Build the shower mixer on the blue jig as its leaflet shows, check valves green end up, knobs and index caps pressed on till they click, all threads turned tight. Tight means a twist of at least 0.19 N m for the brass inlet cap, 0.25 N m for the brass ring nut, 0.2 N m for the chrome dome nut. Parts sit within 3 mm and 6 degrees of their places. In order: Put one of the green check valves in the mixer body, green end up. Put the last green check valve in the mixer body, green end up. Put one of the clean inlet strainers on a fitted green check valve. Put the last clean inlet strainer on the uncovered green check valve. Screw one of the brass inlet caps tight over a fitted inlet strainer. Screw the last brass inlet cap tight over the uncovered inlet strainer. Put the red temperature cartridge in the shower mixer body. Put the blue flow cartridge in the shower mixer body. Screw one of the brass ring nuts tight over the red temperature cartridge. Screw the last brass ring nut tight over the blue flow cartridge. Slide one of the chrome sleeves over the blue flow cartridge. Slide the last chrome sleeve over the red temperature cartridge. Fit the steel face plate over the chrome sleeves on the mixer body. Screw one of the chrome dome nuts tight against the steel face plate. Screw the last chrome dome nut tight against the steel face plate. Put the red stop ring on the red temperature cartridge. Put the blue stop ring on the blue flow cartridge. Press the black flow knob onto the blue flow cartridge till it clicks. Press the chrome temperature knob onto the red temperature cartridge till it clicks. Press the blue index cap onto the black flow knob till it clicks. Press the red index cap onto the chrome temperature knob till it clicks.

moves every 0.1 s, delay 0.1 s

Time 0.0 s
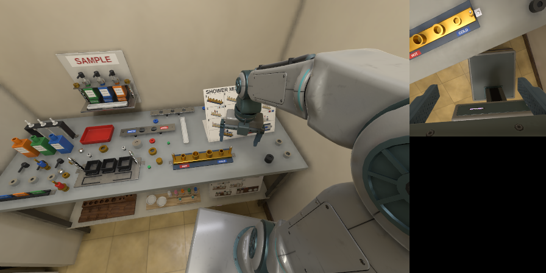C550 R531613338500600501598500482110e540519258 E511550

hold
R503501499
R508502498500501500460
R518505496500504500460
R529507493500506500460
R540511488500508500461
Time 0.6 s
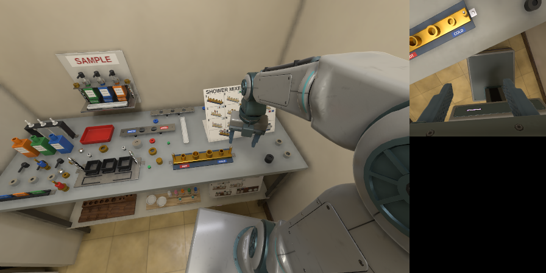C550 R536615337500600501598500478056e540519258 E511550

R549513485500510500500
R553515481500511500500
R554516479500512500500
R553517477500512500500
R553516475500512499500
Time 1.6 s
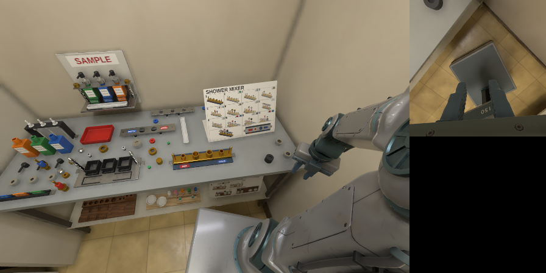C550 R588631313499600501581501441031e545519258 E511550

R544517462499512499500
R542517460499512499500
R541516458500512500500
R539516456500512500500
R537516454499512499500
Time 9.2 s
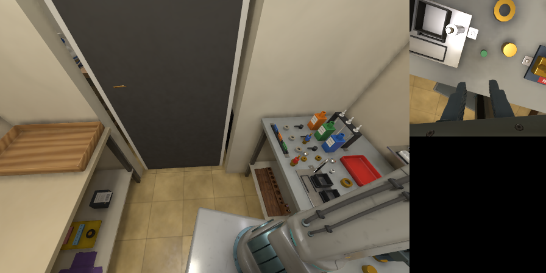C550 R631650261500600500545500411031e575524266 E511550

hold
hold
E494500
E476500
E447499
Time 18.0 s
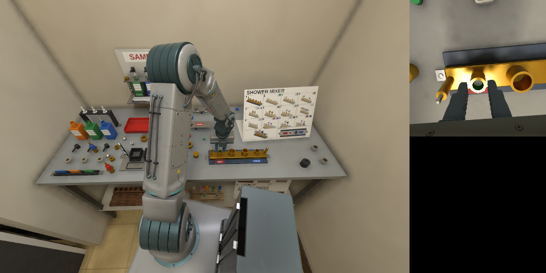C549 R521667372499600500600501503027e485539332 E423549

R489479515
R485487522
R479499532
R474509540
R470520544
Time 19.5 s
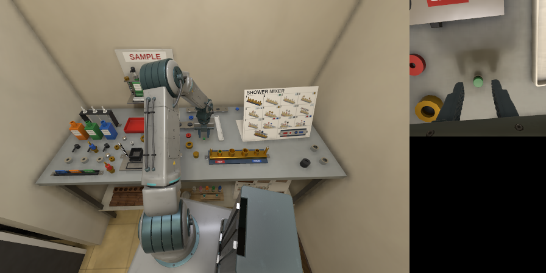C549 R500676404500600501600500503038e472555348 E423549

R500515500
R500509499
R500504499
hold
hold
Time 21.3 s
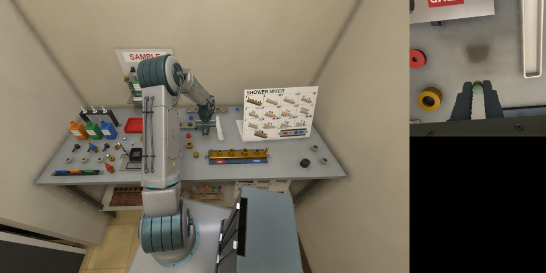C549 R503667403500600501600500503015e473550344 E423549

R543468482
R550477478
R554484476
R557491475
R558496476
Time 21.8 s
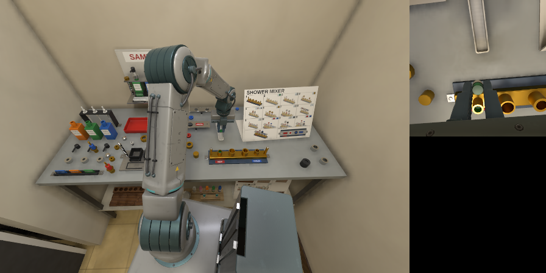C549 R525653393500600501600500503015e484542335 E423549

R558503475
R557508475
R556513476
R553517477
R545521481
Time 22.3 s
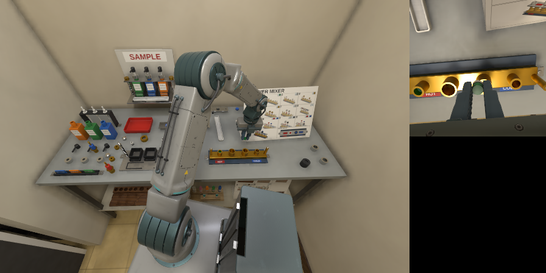C549 R556655380500600500600500503015e500545334 E423549

R534523485
R520520491
R509514496
R503507499
hold
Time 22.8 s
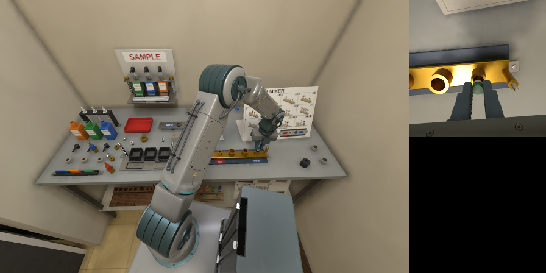C549 R571665373500600501600500503015e512552336 E423549

hold
hold
R500503500
R500506501
R500509501e500506506
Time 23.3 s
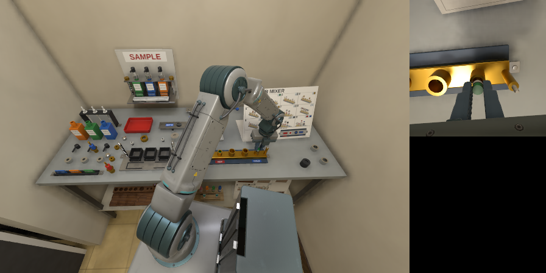C549 R571666373500600500600500503015e513553337 E423549

R500509500
R500506500
hold
R499500500
hold
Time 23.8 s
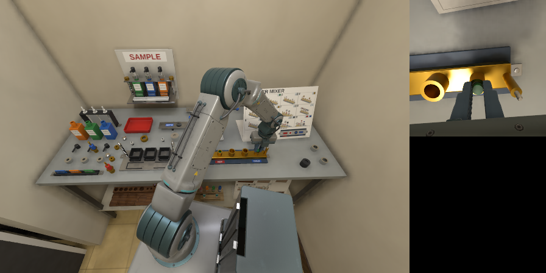C549 R571669373500600501600500503015e513555338 E423549

R500500500500500500512
R500500500
hold
hold
hold
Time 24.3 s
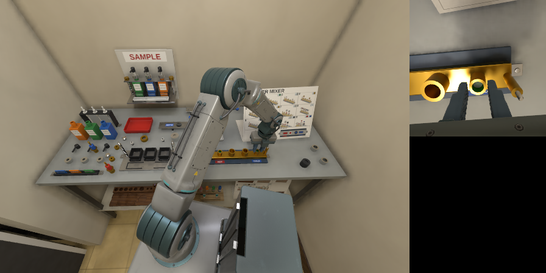C549 R571669373500600501600500503027e513555338 E423549

hold
R500494500
R498488500500500500511
R489481501500501500500
R478478503500502500500
R463475505500504500500
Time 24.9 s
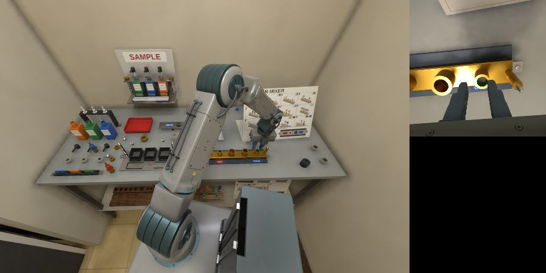C549 R568664374500600501600500502027e510552337 E423549

R451476506500505500500
R442480507500506500500
R439483507499507500500
R438486507499507500500
R437488508500506501500
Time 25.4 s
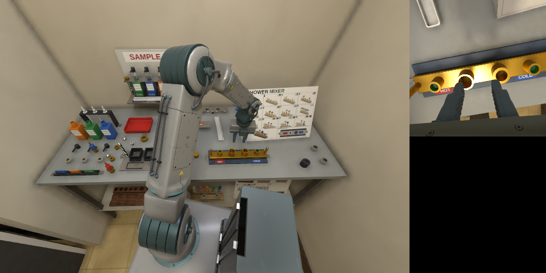C549 R541653377501600501600499491038e492540331 E423549

R436490508500506501500
R436492507500507500500
R436493507500507500500
R437494508500507501500
R436495508499506501500
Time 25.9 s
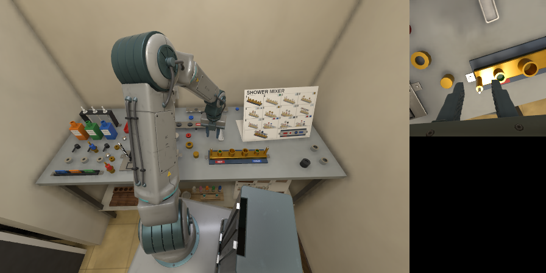C549 R508648381500600501598500479038e474533324 E423549

R436497508499506500500
R435498508500507500500
R436499508500507501500
R436500508500507501500
R436501508500507500500
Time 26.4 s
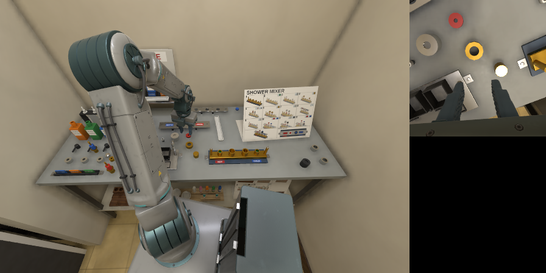C549 R474647385500600500595500468038e459533320 E423549

R436502507500506500500
R436504507500506500500
R437506508500507501500
R436508508500507501500
R437510508500506500500
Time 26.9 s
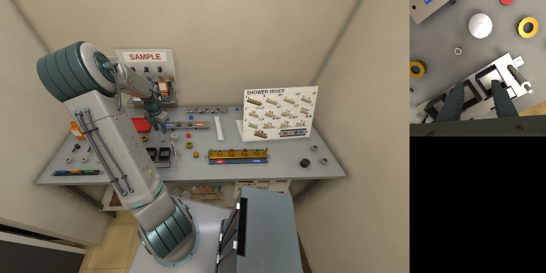C549 R441649389500600500590500456038e444537319 E423549

R437512508501506500500
R438516507501506501500
R440519507500506501500
R444525507500506500500
R449531506500506500500
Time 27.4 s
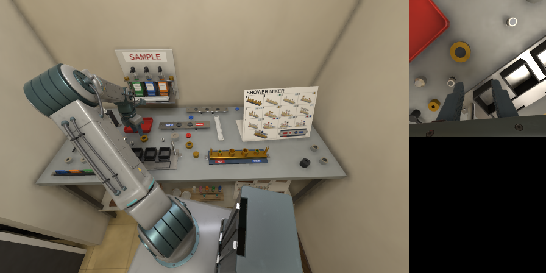C549 R408657393500600500584500446038e427548322 E423549

R462534504
R476533503501502501500
R488526502
R495518501500501501500
R499509501
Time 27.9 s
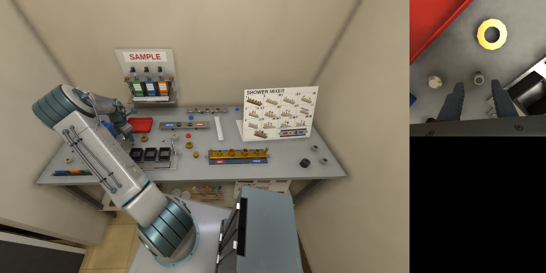C549 R393673395500600500581500442038e415563326 E423549

hold
hold
hold
R502502499
R503505498
R502509498
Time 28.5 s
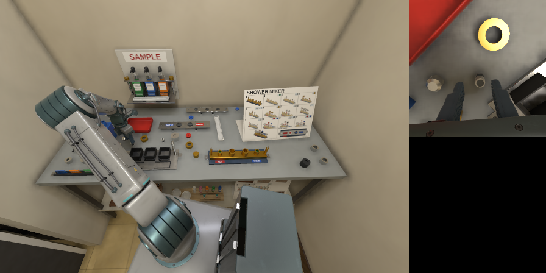C549 R393674395499600500581501441038e415564327 E423549

R501511499
R500511500
R500508500
R500504500
hold
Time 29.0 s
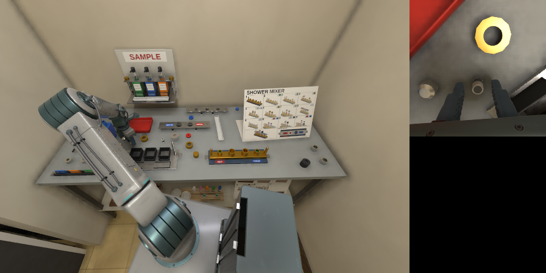C549 R394679395499600500581501442038e414566328 E423549

hold
R500500500500500500462
hold
hold
hold
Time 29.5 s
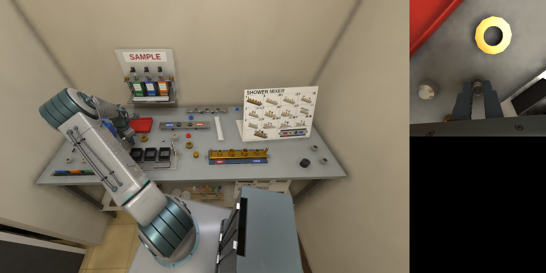C549 R394679395499600500581501442014e414566329 E423549

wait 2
R500494500
R501487499
R506476498500499500500
R513468497500498500500
R526463496500496500500
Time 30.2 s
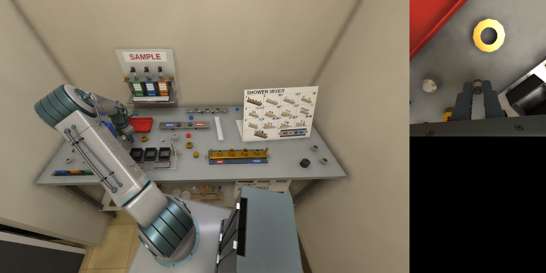C549 R395673394499600500582501442014e416563327 E423549

R538462494500495499500
R548465492500493499500
R553470491500492500500
R557475490499492500500
R558478490499492500500
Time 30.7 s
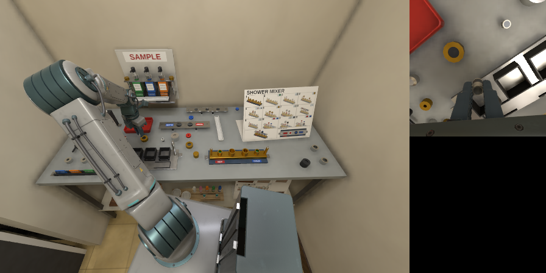C549 R418655390499600501588502452014e429546321 E423549

R559482489500491499500
R560485489500491499500
R561488489500491499500
R561490490500491500500
R561492490500491500500
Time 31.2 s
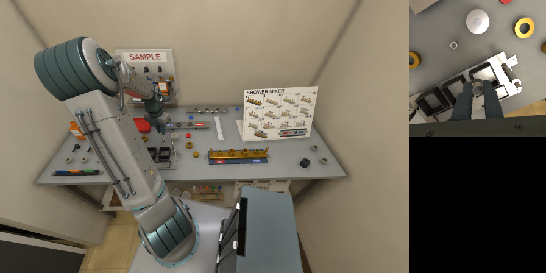C549 R449647385499600501594501467014e447534316 E423549

R562494489499491499500
R562496489499491499500
R561498489500491500500
R562502489500491500500
R562505489500491499500
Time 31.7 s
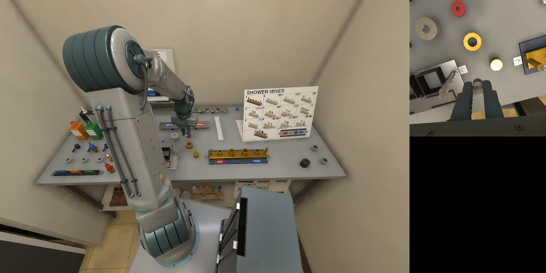C549 R481645379499600501599501483014e462529314 E423549

R561509490500491499500
R559513490500492500500
R555519490500492500500
R549524492500493499500
R537528494500494499500
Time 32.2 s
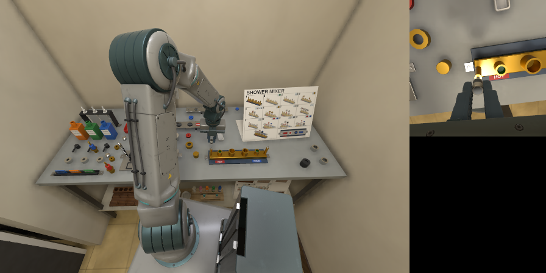C549 R512652374499600500600501498014e475531320 E423549

R525529496
R512524497501498500500
R505517499
R501508499
R500503500
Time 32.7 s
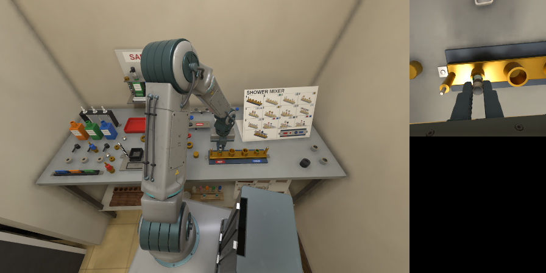C549 R521664372500600501600500503014e484537330 E423549

hold
hold
R500503500
R500506500
R500508500
R500509500
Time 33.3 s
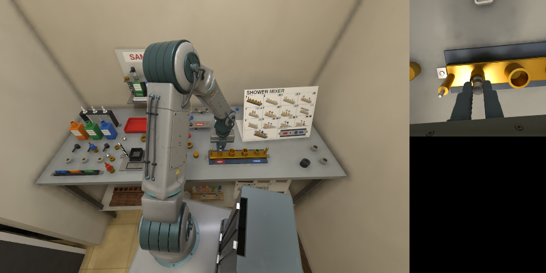C549 R521665372500600501600500503014e484538331 E423549

R500508500
R500506500
hold
hold
hold
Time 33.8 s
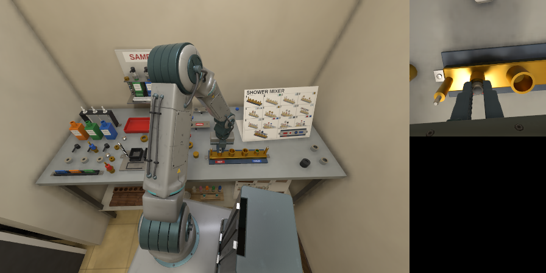C549 R521669372500600501600500503014e485540333 E423549

R499500500500500500513
hold
R500500500
hold
hold
hold
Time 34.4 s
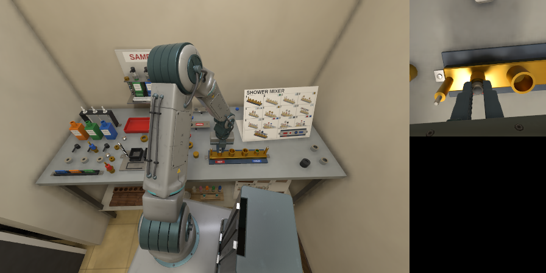C549 R521669372500600501600500503014e485540333 E423549

hold
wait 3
R500495500
R499488500
R495478501
R490472503500500500511
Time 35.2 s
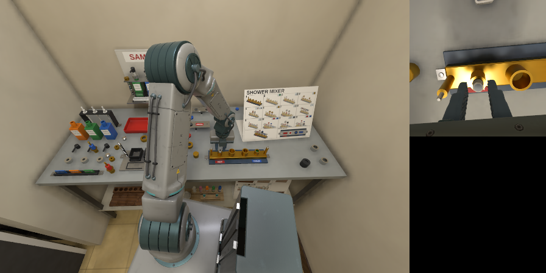C549 R521666372500600501600500503027e485539331 E423549

R480470507
R470472511
R457477515
R448482518499500500500
R442488520
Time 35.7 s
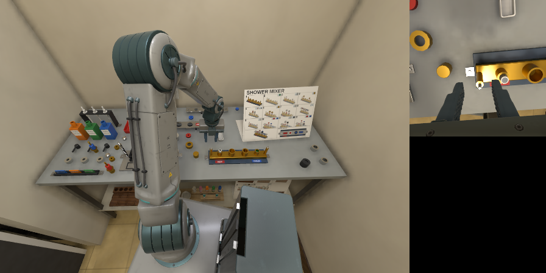C549 R506652378500600501600500503038e475533323 E423549

R440494521
R440500521
R441503521
R441508520
R442511520e469515511
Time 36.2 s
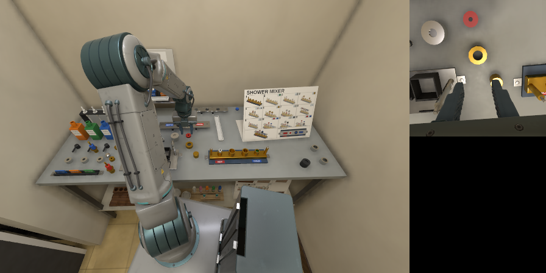C549 R475650388500600500600500503038e461534323 E423549

R443516520e468518514
R444520520
R448526518
R454531516
R466534512
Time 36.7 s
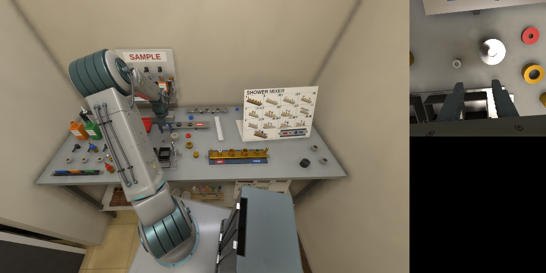C549 R446661398500600500600500503038e445544330 E423549

R477533508
R489525504
R496516502
R500508500
hold
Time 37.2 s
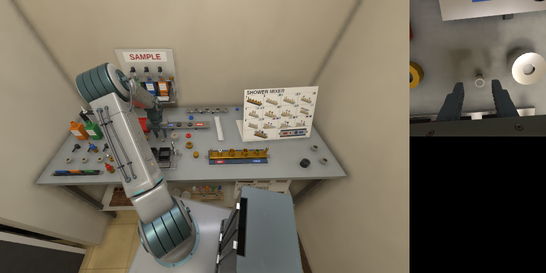C549 R437674401500600500600500503038e438554338 E423549

hold
hold
R501504500
R502509499
R502514499
R501515499
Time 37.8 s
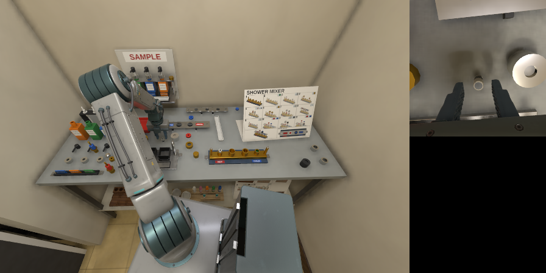C549 R438676401499600500600500503038e439555339 E423549

R500510500
hold
hold
R500500500500500500462
hold
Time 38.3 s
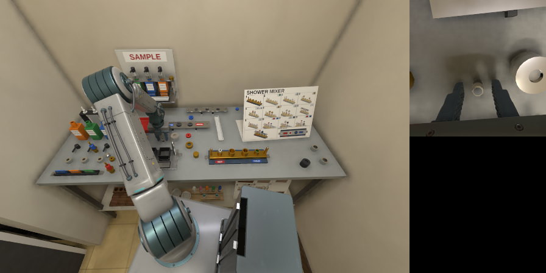C549 R438680401499600501600501503038e438558341 E423549

hold
hold
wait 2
R500493500
R501486499
R505475498
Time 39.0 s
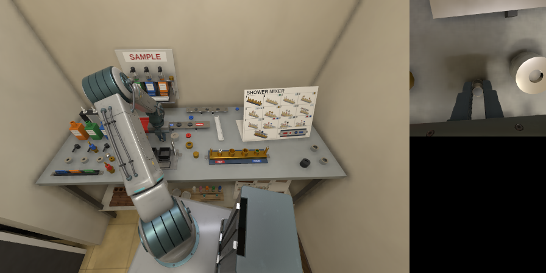C549 R438679401499600500600501503014e438557340 E423549

R511467498
R522461496
R534462493
R545465490
R553470489
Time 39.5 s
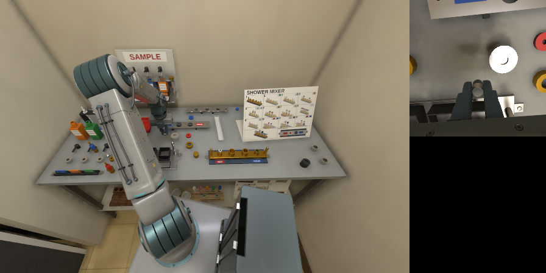C549 R447663399499600501600501503014e445546333 E423549

R558476488
R560481488
R561485488
R562488487
R563491487
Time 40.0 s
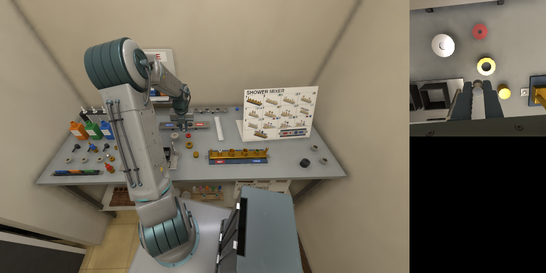C549 R476650393499600501600501503014e460537327 E423549

R563493487
R562495487
R563498487
R563500487
R563502487
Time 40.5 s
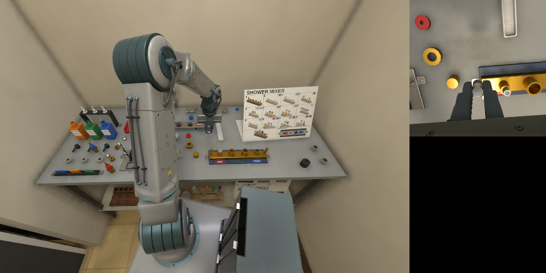C549 R509647386499600501600501503014e475535326 E423549

R563504487
R563506487
R563508488
R562511488
R560516488
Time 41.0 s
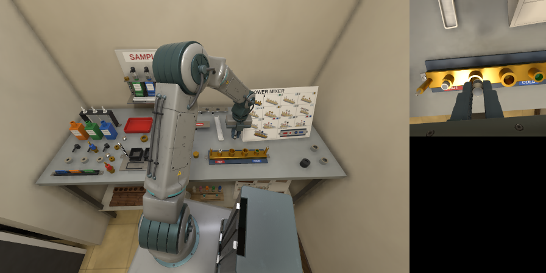C549 R542650380500600500600500503014e491540331 E423549

R556520488
R547523490
R535524493
R520521496
R508515498
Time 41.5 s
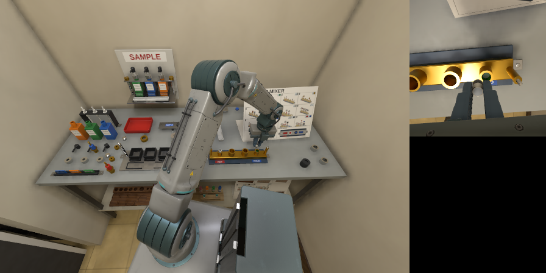C549 R569660374500600500600500503014e509550336 E423549

R502507499
hold
R500500500
hold
R500501500
R500503500
